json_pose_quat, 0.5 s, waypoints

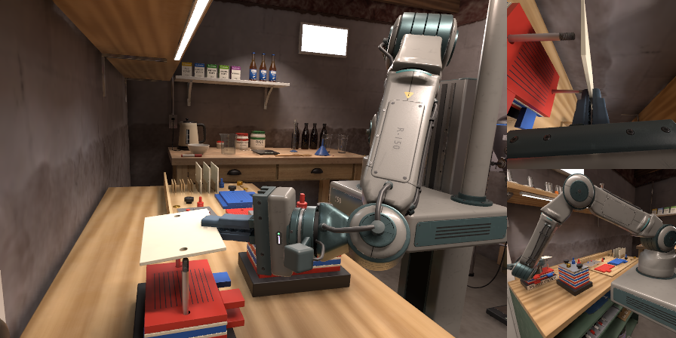R 610 313 1017, 82 -56 -8, 10 0 99, 3. Base. Camera 680 756 1180, -28 -95 -17, -96 27 4
{"arm": {"position": [0.610, 0.313, 1.017], "rotation": [0.609, 0.640, 0.362, 0.297], "gripper": 0.003}, "base": [0.000, 0.000, 0.000]}

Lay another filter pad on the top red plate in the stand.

{"arm": {"position": [0.609, 0.312, 1.012], "rotation": [0.607, 0.639, 0.366, 0.299], "gripper": 0.000}}
